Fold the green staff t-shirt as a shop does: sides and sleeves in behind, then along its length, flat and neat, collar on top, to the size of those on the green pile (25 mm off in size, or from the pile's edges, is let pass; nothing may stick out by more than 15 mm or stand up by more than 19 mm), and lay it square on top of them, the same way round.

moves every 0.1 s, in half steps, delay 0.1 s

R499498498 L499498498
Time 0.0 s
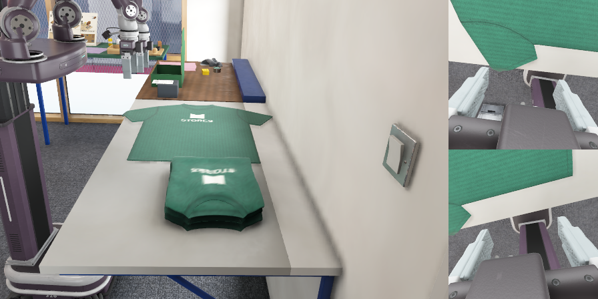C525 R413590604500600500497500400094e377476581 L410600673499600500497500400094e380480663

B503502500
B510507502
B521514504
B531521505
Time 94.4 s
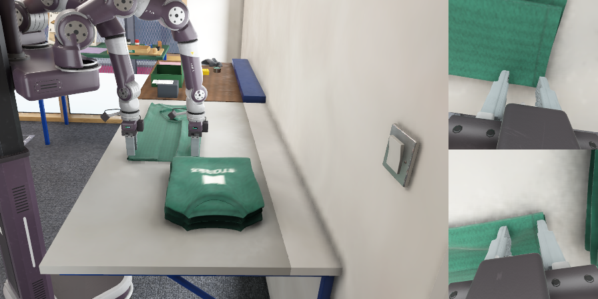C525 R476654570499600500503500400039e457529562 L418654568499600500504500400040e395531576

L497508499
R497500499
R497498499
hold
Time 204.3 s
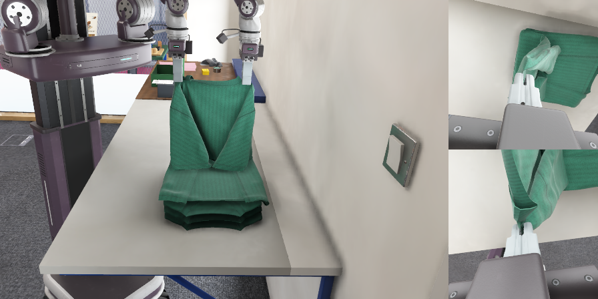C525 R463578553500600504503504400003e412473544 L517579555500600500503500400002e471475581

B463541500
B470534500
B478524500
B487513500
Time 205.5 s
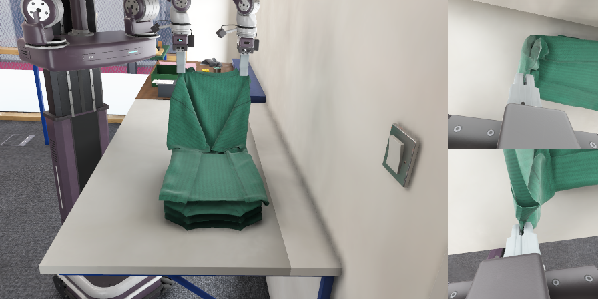C525 R462579577500600504503504400003e412473565 L517579579500600500503500400002e470475602

hold
hold
hold
hold
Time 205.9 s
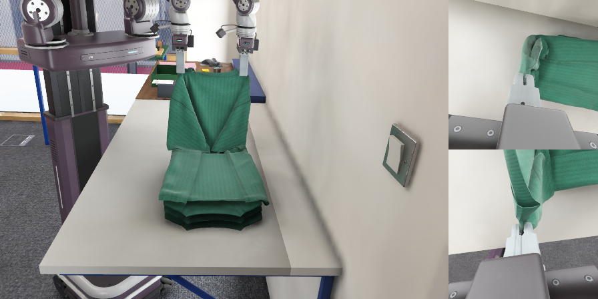C525 R462579577500600504503504400003e412473565 L517579579500600500503500400002e471475602

hold
hold
hold
hold
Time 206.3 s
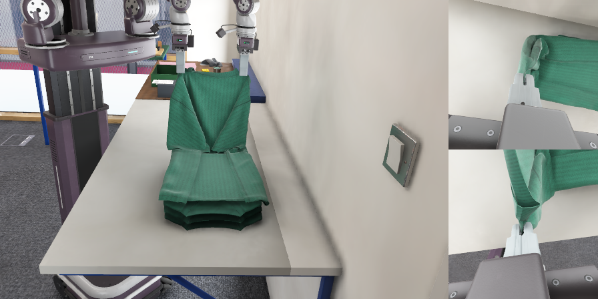C525 R462579577500600504503504400003e412473565 L517579579500600500503500400002e470475602

hold
R496514502496500500500 L496514502497500499500
R496532502493500499500 L496530502493500499500
R497548503488500499500 L497546503489500500500
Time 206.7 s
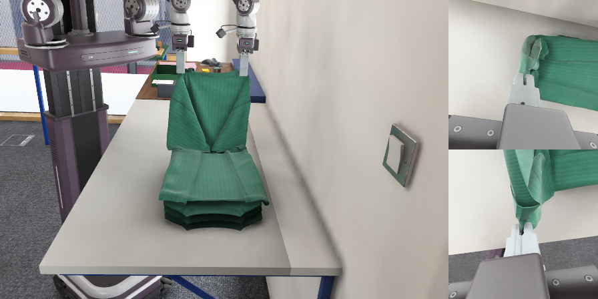C525 R462581577500600502503502400003e413475566 L516581579500600499503499400002e472476602

R498556505487500499500 L498556505487500499500
R495562504485500500500 L497562503487500499500
R495562504484500498500 L497560503486500498500
R495562504484500498500 L497560503488500497500
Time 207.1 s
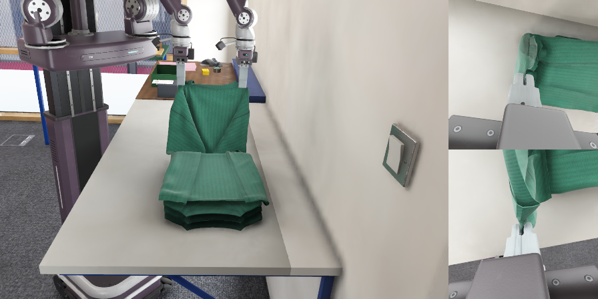C525 R462593578500600492503492400003e419484572 L517593580499600490503490401002e477483603

R495560504486500498500 L495558504488500499500
R495552504488500499500 L497550503488500499500
R497540503490500498500 L496538502490500498500
R496520502 L496520502
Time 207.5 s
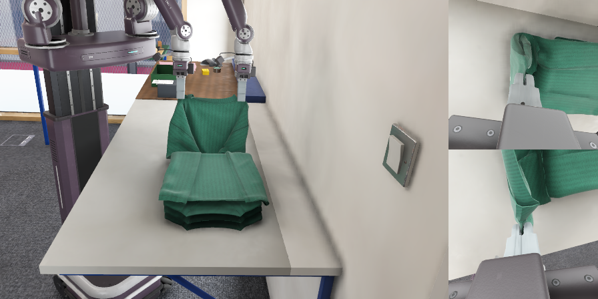C525 R462605579500599483503483402003e423493577 L517605580500598482503482402002e481490604

R496506500497500499500
hold
hold
hold
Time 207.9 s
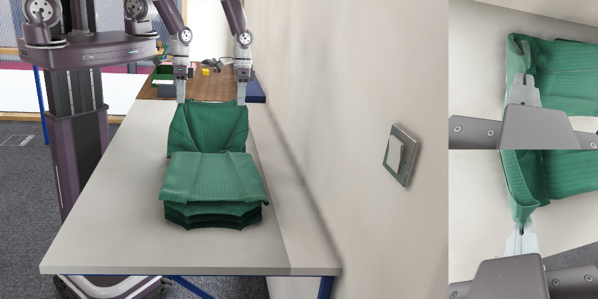C525 R462607579500598481503481402003e423494577 L516607581501598481503481402002e482491604

hold
R497498499 L499498498
R497498497 L498498495 B499501500
R497498493 L497498493498500501500 B498502500
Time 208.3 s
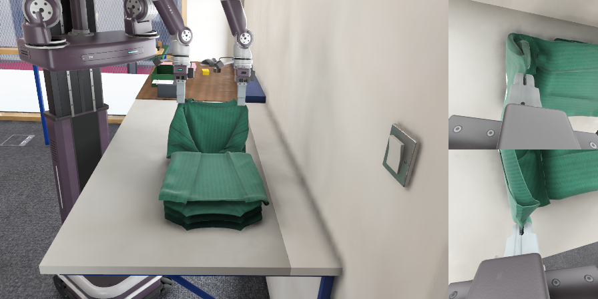C525 R462607579501598481503481402003e423494577 L517607580500598481503481402002e482491604

R496498491 L497498493 B497503500
R498498490 L497496493 B497504500
R499498487 L497496488 B496505500
R498498486 L498498486 B495505500
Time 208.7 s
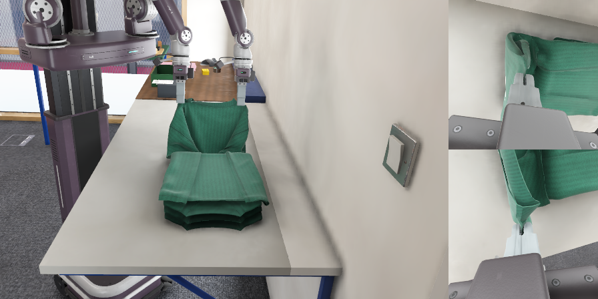C525 R462607579500598481503481402003e423493578 L517607580500598480503480402002e482491605

R497498484 L498498481 B494506500
R496498482 L497496479 B494507500
R497498479 L497496479 B493508500
R498498477 L499498478 B492508500
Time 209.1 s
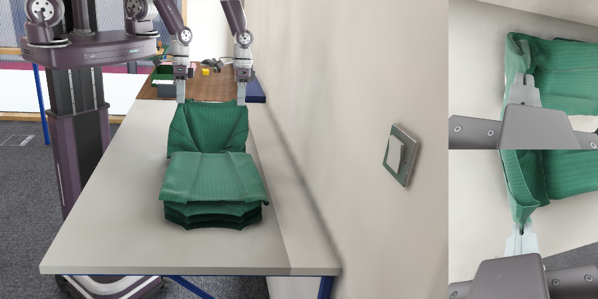C525 R462607579501598481503481402003e423493579 L516607580500598480503481402002e481492607

R498498475 L498498477 B492509501
R497498473 L497498473 B491510501
R499498472 L498498470 B491511500
R499498472 L498498470 B490511500
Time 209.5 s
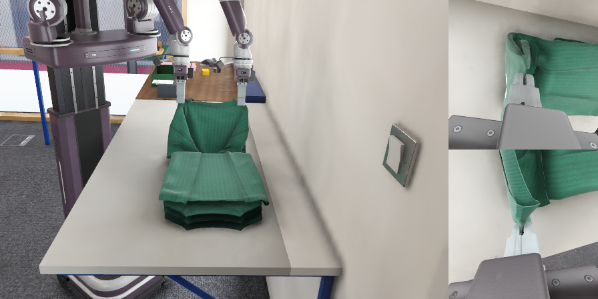C525 R462607579500598481503481402003e423492581 L517607580500598481503481402002e481493609

R500498470 L498496470 B490511500
R499498468 L497496469 B489511500
R496498467 L498496466 B489512500
R496498467 L498498466 B488513500
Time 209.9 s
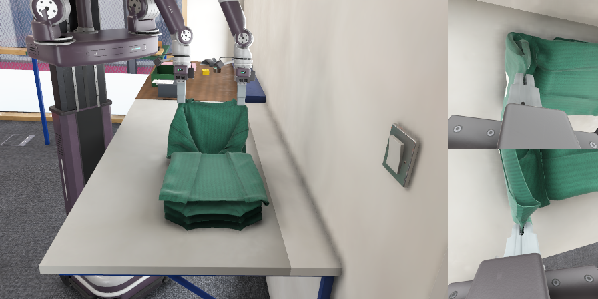C525 R462607579501598481503481402003e424492584 L516607580500598481503481402002e480495612

R498498466 L498498466 B488513500
R498498466 L499498468 B488513501
R497498464 L498498466 B489513501
R499498463 L499496463 B489513500
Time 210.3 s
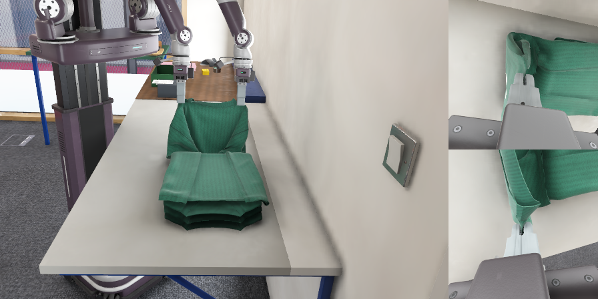C525 R462607579501598481503481402003e424492587 L517607581500598481503481402002e479497615

R499498463 L499498463 B488513500
R497498464 L499498463 B488513500
R496498467 L498496466 B488513500
R499498468 L498496466 B488513500
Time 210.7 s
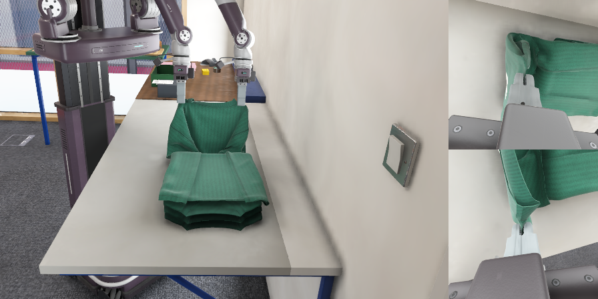C525 R462607579500598481503481402003e424491589 L517607580500598481503481402002e478499619

R500498465 L496498467 B488512500
R498498466 L498498466 B489512500
R499498468 L496498467 B489512501
R499498468 L497498469 B490512501
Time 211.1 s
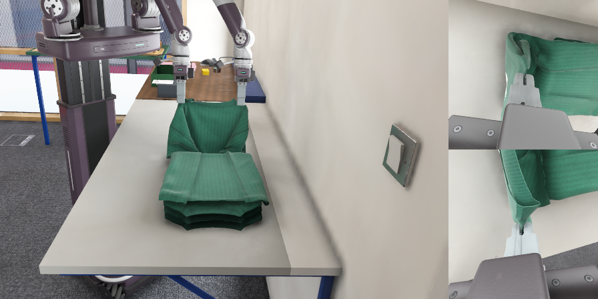C525 R462607579501598481503481402003e424492592 L517607581500598481503481402002e477502622

R498498470 L501496471 B490511500
R499498472 L499496472 B490511500
R498498475 L497498473 B491510500
R498496475 L498498475 B492509500
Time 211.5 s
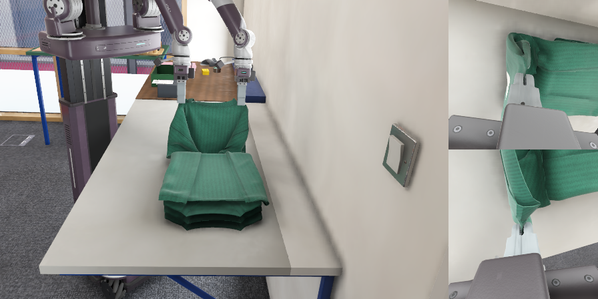C525 R462607579501598481503481402003e423492594 L517607581500598481504481402002e476505626

R498498475 L499498477 B492508500
R497498477 L499498477 B492508500
R496498482 L498496481 B493508500
R497498484 L497498484 B494507500
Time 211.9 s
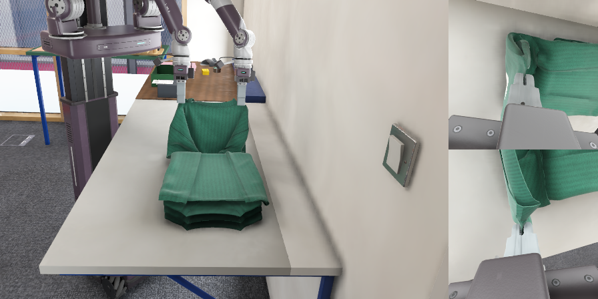C525 R462607579501598481503481402003e423492596 L517607581500598481504481402002e475508628

R498498486 L498498486 B495506500
R498498486 L497498488 B496505500
R497498488 L497498488 B496504500
R499500492 L498496490 B497503500
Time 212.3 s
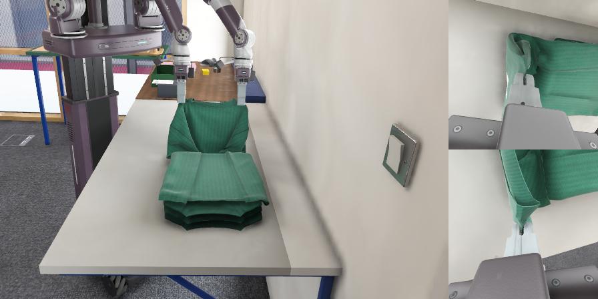C525 R462607579501598481503481402003e423492597 L517607581500598481504481402002e475509630

R498498495 L498496495 B498502500
R497498497 L497498497
B499501500
L497498499
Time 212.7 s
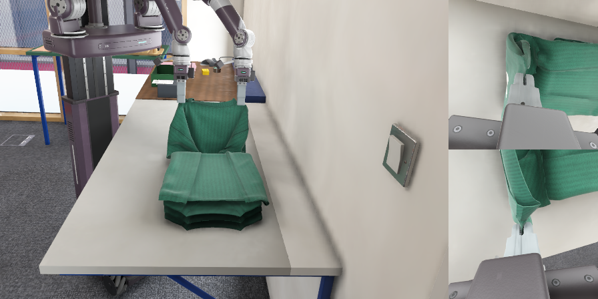C525 R462607579501598481503481402003e423492598 L517607581500598480504480402002e475510630

R497498499
hold
hold
hold
hold
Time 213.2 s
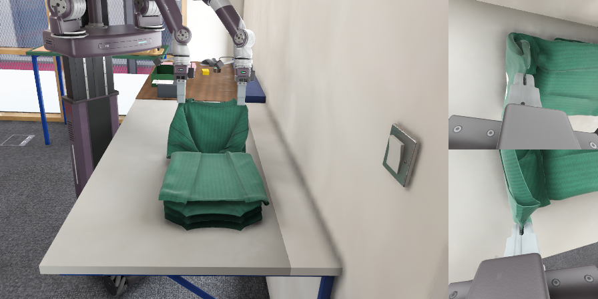C525 R462607579501598481503481402003e423492598 L517607581500598480504480402002e475510630

hold
R497506508 L497506508
R496516517497500499500 L496516517497500499500
R497528528 L497528528
R496536537496500500500 L496534537496500500500
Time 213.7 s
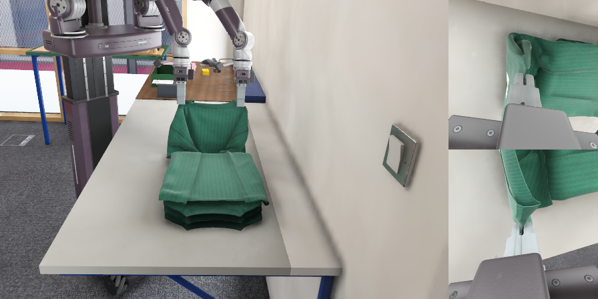C525 R462611582501598480503480402003e424495600 L517611584500598479503479402002e476510632

R494542542494500501500 L496542541494500501500
R495544544493500499500 L497544543493500499500
R496546545495500498500 L496546545493500499500
R496546545495500498500 L496546545493500499500
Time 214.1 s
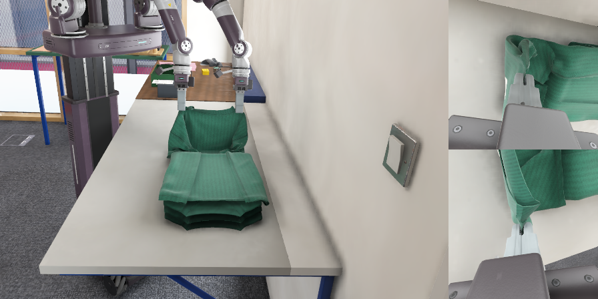C525 R462620591501597476503476403003e427503607 L516620593500597475503475403002e479513636

R496546545493500499500 L494546546493500499500
R496544545493500499500 L496544545493500499500
R496546545493500499500 L496544545493500499500
R497544547491500500500 L498544545491500500500
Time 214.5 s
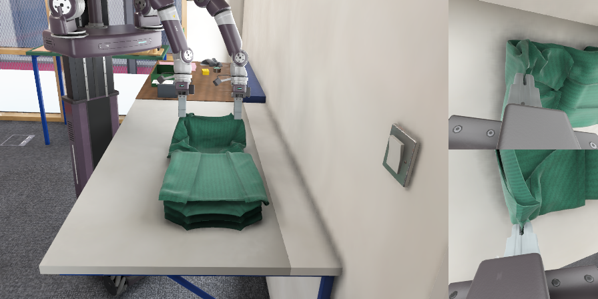C525 R461630601501596470503470405003e429513616 L516630602501595470503470405002e482518641

R497546547491500500500 L496546545491500500500
R497546547491498500500 L496544545491500500500
R495544544493498499500 L495544544491498500500
R496540541493500499500 L495540539490498498500
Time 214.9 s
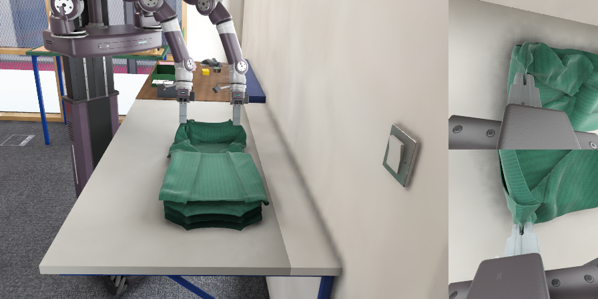C525 R461640610501593464503464407003e429524625 L515640612500593464504464407002e483526649

R497532532493500499500 L497532532493500499500
R497522523495500498500 L497522523495500498500
R497510512 L497510512497500499500
hold
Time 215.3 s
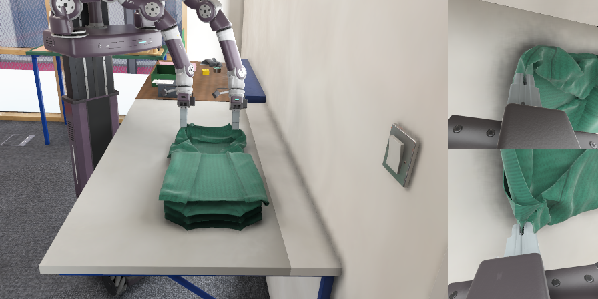C525 R461645616501592460503460408003e428531630 L515646617501591460503460409002e483532654

hold
L497498499
hold
hold
R498504505498500501500 L498504505497500499500
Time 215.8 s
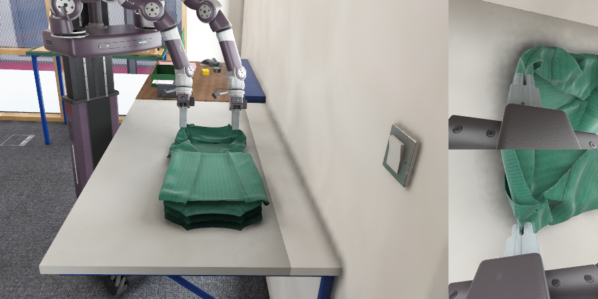C525 R461645616501592460503460408003e428531630 L515646617501592460503460408002e484532654

R498512510496500500500 L497510512496500500500
R496518517 L496516517496500500500
R498518520496500500500 L497518519496500500500
R498520520496500500500 L497520519496500500500
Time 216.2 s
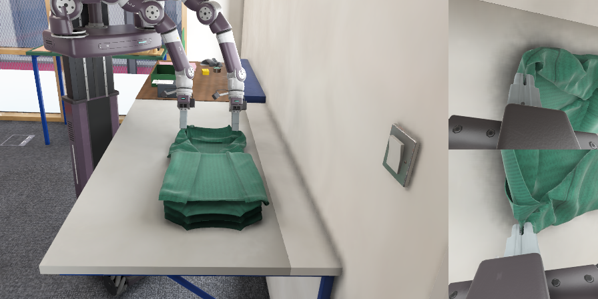C525 R461648618501591458503458409003e428536633 L515649620501591458503458410002e484536657

R497520519496500500500 L497520519496500500500
R496518517 L496518517496500500500
R495514513497498499500 L497514514
R497506508 L498506510497500499500
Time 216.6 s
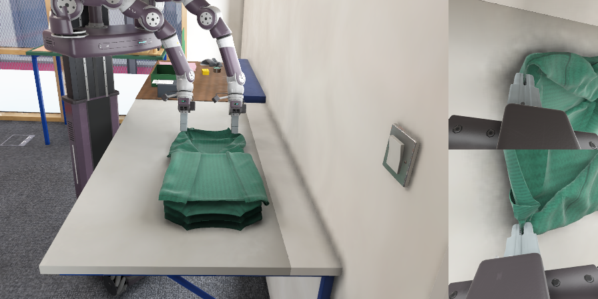C525 R461653622501590456503456410003e427541636 L515653623500589455503455411002e484540660

hold
hold
hold
L497498499
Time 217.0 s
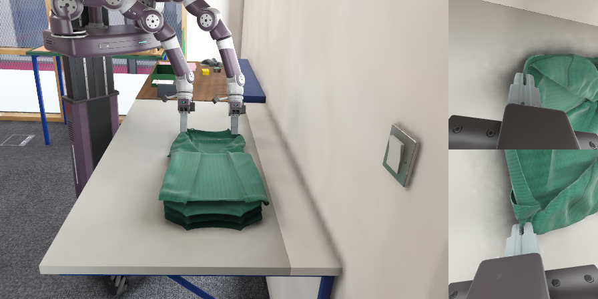C525 R461653623501589455503455411003e426542637 L515654624501589454503454411002e484541661

hold
R496498502500500500524 L498498501500500500526
R497498503 L497496503
R497498503
R497496503 L497494503
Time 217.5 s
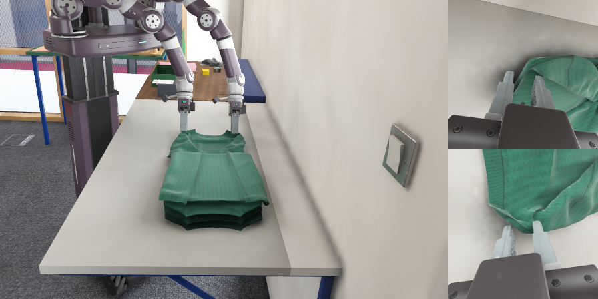C525 R460653623501589455503455411027e426542637 L515654625501589454503454411028e484541661

R498494505 L498494505
R498492510 L497492512502500499500
R496490517502500499500 L497490519504500498500
R495486524504500500500 L497486523504498500500
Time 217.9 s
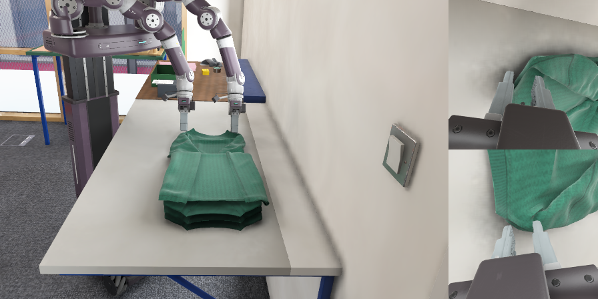C525 R460652625502589455503455411027e426541638 L515652627501589455503455411028e484539662

R496480526506500499500 L498480525506500499500
R498476520509500500500 L495476519508500499500
R497474514509502500500 L497472512509500500500
R498470505509502500500 L496470506510500502500
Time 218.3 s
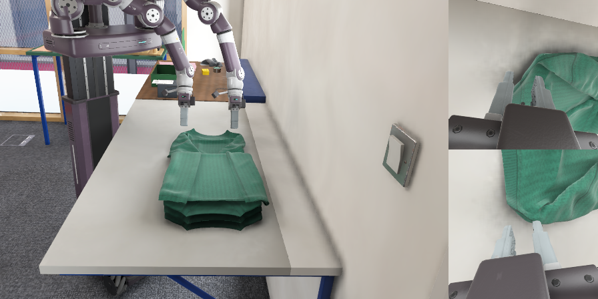C525 R460648630501592460503460408027e426535639 L515648631501591459504459409028e484533663

R496466502511500500500 L497466503512500501500
R498462501513500501500 L496464502513500499500
R497460499513500501500 L497460499513500501500
R497458497513500501500 L497456499513500501500
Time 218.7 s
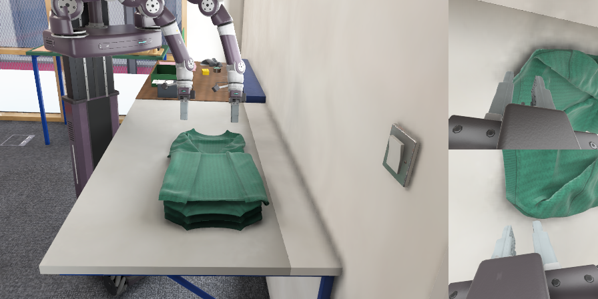C525 R460640630501595468503468405027e427525636 L515641632501595467504467406028e485524660

R497458497512500501500 L497456499513500501500
R497464497511500500500 L497464499512500501500
R497474499509500500500 L497474497507500501500
L497486497504502500500
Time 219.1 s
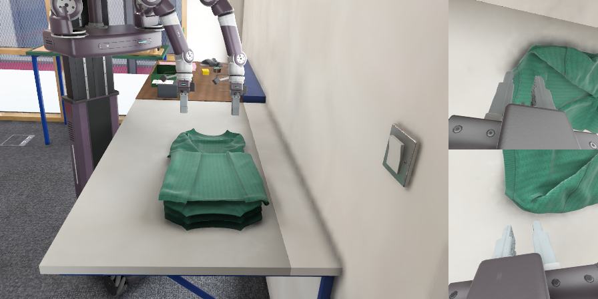C525 R460633630501597476503476403027e426516633 L515634631501597475504475403028e485515657

hold
R497498499 L498498501500500500500
hold
hold
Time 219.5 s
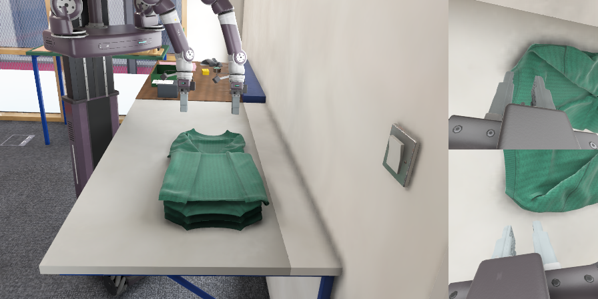C525 R460633630501597477503477403027e427516633 L515633631501597475503475403028e485515656

L496498500 B500499501
B502494506
B506486514
L497498497 B510477522
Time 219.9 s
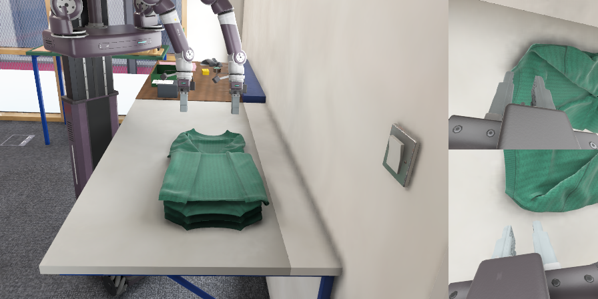C525 R460633629501597476505476403027e426516631 L514633632501597475505475403028e484515656

B513469530
B516462538
B519455545
B522449551
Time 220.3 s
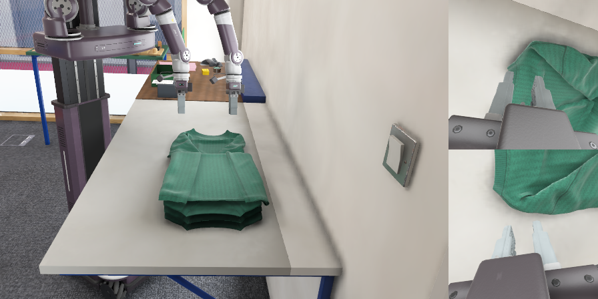C525 R458633621504597477515476404027e424516620 L511633630504597476515475404028e479515651

B525444556
B527440560
B529436563
B530434565
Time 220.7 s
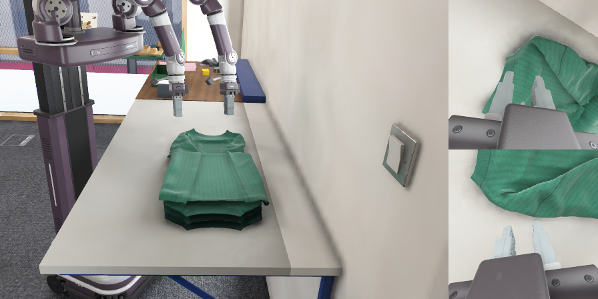C525 R456633610508597478531476408027e423516603 L507633627508597476532475408028e472515642

B530434566
B530434566
B529435564
B528438562
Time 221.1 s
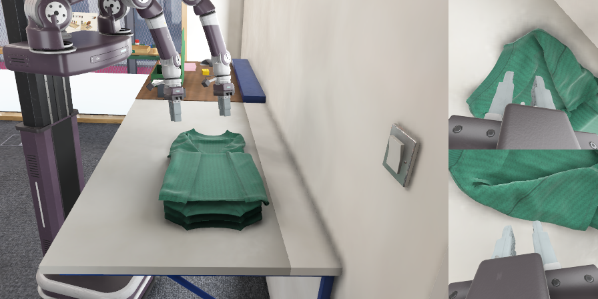C525 R456633596512597480548476416027e425516583 L503633623512597478548475416028e465515632

B527442558
B524446554
B521451549
B518457542
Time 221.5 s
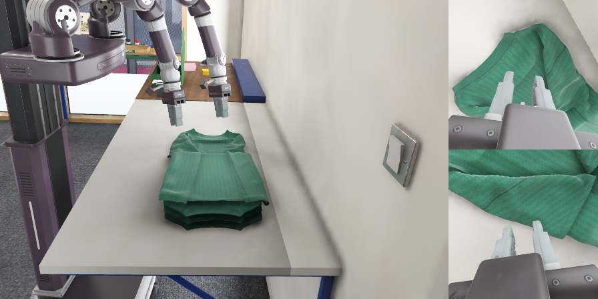C525 R458633585515597482561477425027e429516568 L500633619515597481561475425028e462515622

B515465535
B512472527
B508480519
B505489511
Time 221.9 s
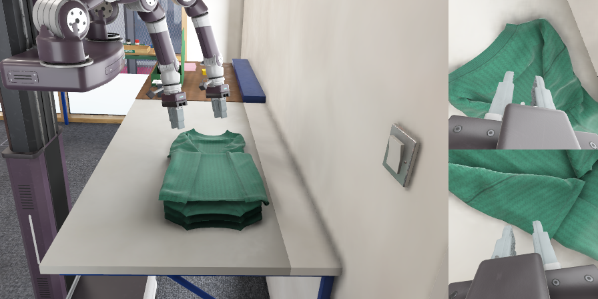C525 R460633579516597483567477430027e433516559 L499633617517597482567475430028e460515616

hold
hold
hold
hold
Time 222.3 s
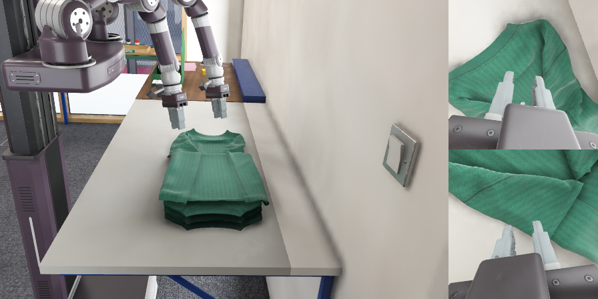C525 R460633580517597483568476431027e433516559 L499633618517597482568475431028e460515616

hold
R500498481502502501512 L494496487502502501517
R502498469502506501500 L486496480502506501500
R503498454502510501500 L480496472502510501500
